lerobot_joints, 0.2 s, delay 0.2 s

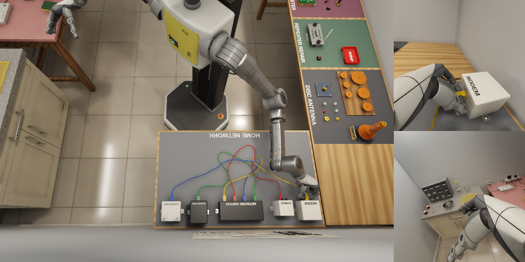R joints -35 109 60 134 -112 70 -40, 490 -340 435, 65 42 -63, 48 -87 -8, 104, tips 9 -10 133, 25 112 135, 7 113 135, -11 113 131. L joints -26 36 38 86 -3 -61 124, 153 914 34, 46 47 -76, 72 -69 1, 1, tips 18 -38 122, 19 -62 123, 7 -48 68, -11 -47 60. Torso joints 731. Base. Camera 614 568 1277, -25 -22 -94, -71 71 2
{"right_j1.pos": -35.4, "right_j2.pos": 108.9, "right_j3.pos": 60.0, "right_j4.pos": 134.3, "right_j5.pos": -112.4, "right_j6.pos": 69.8, "right_j7.pos": -40.3, "right_grip.pos": 100, "right_thumb_x.pos": 8.8, "right_thumb_y.pos": -9.9, "right_thumb_z.pos": 133.1, "right_index_x.pos": 24.9, "right_index_y.pos": 112.2, "right_index_z.pos": 134.9, "right_middle_x.pos": 6.5, "right_middle_y.pos": 112.7, "right_middle_z.pos": 135.3, "right_ring_x.pos": -11.4, "right_ring_y.pos": 113.1, "right_ring_z.pos": 131.3, "left_j1.pos": -26.4, "left_j2.pos": 35.7, "left_j3.pos": 38.5, "left_j4.pos": 85.6, "left_j5.pos": -3.1, "left_j6.pos": -60.6, "left_j7.pos": 123.6, "left_grip.pos": 1, "left_thumb_x.pos": 17.7, "left_thumb_y.pos": -37.9, "left_thumb_z.pos": 121.5, "left_index_x.pos": 19.2, "left_index_y.pos": -62.3, "left_index_z.pos": 122.6, "left_middle_x.pos": 7.3, "left_middle_y.pos": -48.4, "left_middle_z.pos": 67.5, "left_ring_x.pos": -11.1, "left_ring_y.pos": -46.7, "left_ring_z.pos": 59.9, "t1.pos": 731.3, "forward.pos": 0.0, "left.pos": 0.0, "turn_left.pos": 0.0}

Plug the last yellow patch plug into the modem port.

{"right_j1.pos": -35.4, "right_j2.pos": 108.8, "right_j3.pos": 60.1, "right_j4.pos": 134.3, "right_j5.pos": -112.4, "right_j6.pos": 69.9, "right_j7.pos": -40.4, "right_grip.pos": 100, "right_thumb_x.pos": 8.8, "right_thumb_y.pos": -9.9, "right_thumb_z.pos": 133.1, "right_index_x.pos": 24.9, "right_index_y.pos": 112.2, "right_index_z.pos": 134.9, "right_middle_x.pos": 6.5, "right_middle_y.pos": 112.7, "right_middle_z.pos": 135.4, "right_ring_x.pos": -11.4, "right_ring_y.pos": 113.1, "right_ring_z.pos": 131.4, "left_j1.pos": -27.3, "left_j2.pos": 34.9, "left_j3.pos": 38.9, "left_j4.pos": 87.4, "left_j5.pos": -3.0, "left_j6.pos": -61.1, "left_j7.pos": 123.3, "left_grip.pos": 0, "left_thumb_x.pos": 20.7, "left_thumb_y.pos": -66.4, "left_thumb_z.pos": 108.0, "left_index_x.pos": 24.0, "left_index_y.pos": -37.7, "left_index_z.pos": 107.4, "left_middle_x.pos": 7.3, "left_middle_y.pos": -48.4, "left_middle_z.pos": 67.5, "left_ring_x.pos": -11.1, "left_ring_y.pos": -46.7, "left_ring_z.pos": 59.9, "t1.pos": 731.3, "forward.pos": 0.2, "left.pos": 0.4, "turn_left.pos": -0.1}
